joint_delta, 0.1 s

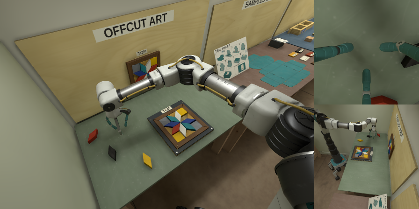R joints 86 50 -98 82 88 -78 -27, 642 -380 76, 0 0 -100, 50 86 0, 52, tips 0 -33 199, 28 16 199, -28 16 199. Torso joints 432. Base. Camera 301 43 788, 18 -66 -73, -98 -21 -5

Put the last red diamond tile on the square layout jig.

R499499500498500501499501t500500500i500500500m500500500 B502500500
